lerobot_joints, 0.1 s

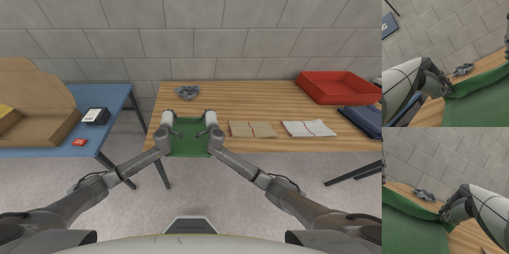R joints 24 22 -47 89 -46 -45 91, 716 -85 55, 69 13 -71, 72 -6 69, 0, tips 17 41 136, 26 55 136, 6 56 136, -11 52 131. L joints 25 27 -50 92 -44 -48 94, 712 106 58, 69 -12 -72, -72 -7 -69, 1, tips 17 -40 136, 26 -57 136, 6 -57 137, -12 -51 131. Torso joints 727. Base. Head 0 49. Camera 134 0 623, 66 0 -75, 0 -100 0
{"right_j1.pos": 24.0, "right_j2.pos": 22.4, "right_j3.pos": -46.8, "right_j4.pos": 89.3, "right_j5.pos": -46.2, "right_j6.pos": -45.4, "right_j7.pos": 91.0, "right_grip.pos": 0, "right_thumb_x.pos": 16.8, "right_thumb_y.pos": 41.0, "right_thumb_z.pos": 135.8, "right_index_x.pos": 25.7, "right_index_y.pos": 55.2, "right_index_z.pos": 136.0, "right_middle_x.pos": 6.1, "right_middle_y.pos": 56.1, "right_middle_z.pos": 135.8, "right_ring_x.pos": -11.3, "right_ring_y.pos": 51.9, "right_ring_z.pos": 131.5, "left_j1.pos": 25.0, "left_j2.pos": 27.1, "left_j3.pos": -49.8, "left_j4.pos": 91.8, "left_j5.pos": -44.3, "left_j6.pos": -48.1, "left_j7.pos": 93.8, "left_grip.pos": 1, "left_thumb_x.pos": 16.7, "left_thumb_y.pos": -40.0, "left_thumb_z.pos": 135.6, "left_index_x.pos": 26.3, "left_index_y.pos": -56.5, "left_index_z.pos": 136.5, "left_middle_x.pos": 5.8, "left_middle_y.pos": -57.3, "left_middle_z.pos": 136.7, "left_ring_x.pos": -11.6, "left_ring_y.pos": -51.5, "left_ring_z.pos": 131.1, "t1.pos": 726.9, "forward.pos": 0.0, "left.pos": 0.0, "turn_left.pos": 0.0, "pan.pos": 0.1, "tilt.pos": 48.6}

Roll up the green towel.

{"right_j1.pos": 23.4, "right_j2.pos": 22.2, "right_j3.pos": -46.8, "right_j4.pos": 88.7, "right_j5.pos": -47.4, "right_j6.pos": -44.9, "right_j7.pos": 91.9, "right_grip.pos": 0, "right_thumb_x.pos": 22.6, "right_thumb_y.pos": 81.9, "right_thumb_z.pos": 115.9, "right_index_x.pos": 19.3, "right_index_y.pos": 32.2, "right_index_z.pos": 125.6, "right_middle_x.pos": 5.6, "right_middle_y.pos": 45.0, "right_middle_z.pos": 129.8, "right_ring_x.pos": -11.2, "right_ring_y.pos": 51.9, "right_ring_z.pos": 131.3, "left_j1.pos": 24.6, "left_j2.pos": 27.3, "left_j3.pos": -50.5, "left_j4.pos": 91.3, "left_j5.pos": -45.5, "left_j6.pos": -48.0, "left_j7.pos": 95.3, "left_grip.pos": 0, "left_thumb_x.pos": 22.3, "left_thumb_y.pos": -81.2, "left_thumb_z.pos": 115.5, "left_index_x.pos": 19.5, "left_index_y.pos": -33.5, "left_index_z.pos": 125.7, "left_middle_x.pos": 5.4, "left_middle_y.pos": -43.2, "left_middle_z.pos": 129.4, "left_ring_x.pos": -11.7, "left_ring_y.pos": -51.9, "left_ring_z.pos": 131.4, "t1.pos": 726.3, "forward.pos": -0.1, "left.pos": -0.2, "turn_left.pos": 0.0, "pan.pos": 0.0, "tilt.pos": 48.6}
